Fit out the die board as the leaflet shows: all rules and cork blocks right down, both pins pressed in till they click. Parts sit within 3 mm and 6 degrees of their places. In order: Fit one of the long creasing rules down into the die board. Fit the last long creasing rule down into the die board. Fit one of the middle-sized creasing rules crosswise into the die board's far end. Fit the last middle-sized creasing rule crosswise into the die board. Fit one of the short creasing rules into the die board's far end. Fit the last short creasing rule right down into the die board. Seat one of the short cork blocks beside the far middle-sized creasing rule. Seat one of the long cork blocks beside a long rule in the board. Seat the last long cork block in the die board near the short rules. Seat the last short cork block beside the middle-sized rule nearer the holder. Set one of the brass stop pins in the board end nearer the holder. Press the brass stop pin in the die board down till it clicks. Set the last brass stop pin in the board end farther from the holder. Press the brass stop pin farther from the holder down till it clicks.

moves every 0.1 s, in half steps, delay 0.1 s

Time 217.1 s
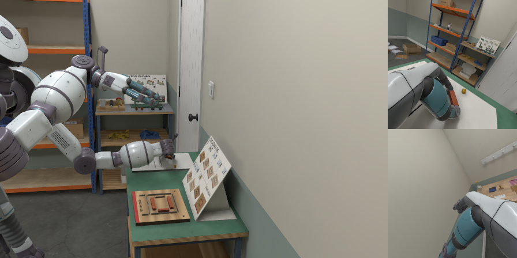C517 R466573581585543532537497407119t521486652i530630654m506630655e375599492 L469720807539567563585500448028t521477653i522410655m509446590e365697723

Lm500500496
Lm500500496
Lm500500496
L500494500
L500484500m500500496
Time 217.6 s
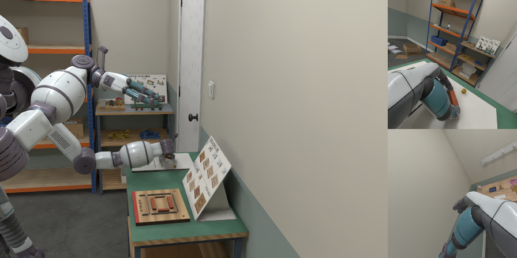C517 R466573581585543532537497407119t521486652i530630654m506630655e375599492 L469720807539567563585500448027t521476653i522411655m509446584e365697723

L499472496499502498500
L499464486500504500500
L497464470500510500500t500492499m500499498e480514500
L498468450500522500500
L495478436500532500500
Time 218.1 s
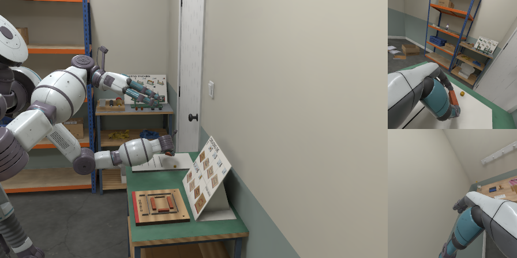C517 R466573581585543532537497407119t521486652i530630654m506630655e375599492 L469713804541567562583500445028t521476653i522411655m509446580e363699723

L496480434500538500500
L496486434500540500500
L496488434500540500500e431528504
L496492434502538499500e432524508
L496490434502538499500e436520510
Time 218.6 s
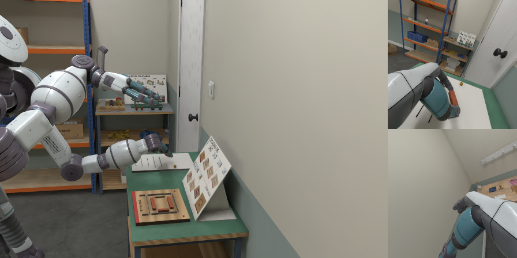C517 R466573581584543532537497407119t521486652i530630654m506630655e375599492 L469709786558568545562500421028t521476653i522410655m509445579e347707721

L496494434500540500500e437518509
L497492435500540500500e441514514
L497494435499540498500e443510517
L497494435499538498500e445506520
L497494435499540498500e448504524
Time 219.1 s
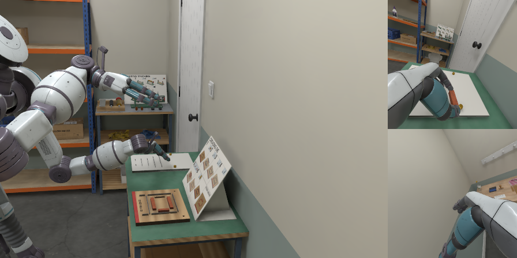C517 R466573581585543532537497407119t521486652i530630654m506630655e375599492 L468707768570567524532500405028t521476653i522410655m509445579e332711724

L500494436499540498500e451500528
L498498437500540500500e454498532
L500496436500540500500e459494535
L500498436499540498500e461492539
L500496436499540498500e467488542
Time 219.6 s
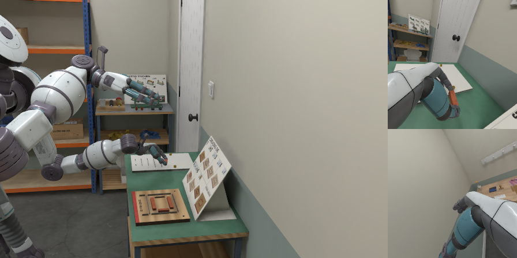C517 R466573581585543532537497407119t521486652i530630654m506630655e375599492 L468705750574567498498500400028t521476653i522410655m509445579e320711731

L501496434499540498500e471486544
L501498434500540500500e477482547
L502500436500540500500e481480549
L502498436499540498500e486476552
L501500437497540500500
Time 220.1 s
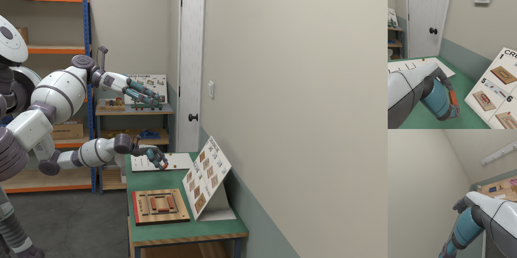C517 R466573581585543532537497407119t521486652i530630654m506630655e375599492 L468704731569567474464501407028t521476653i522410655m509445579e314708742

L501500437497540500500
L502500436499540498500
L505502436500540500500
L505502436500540500500e520460560
L505502436498540501500e525456561
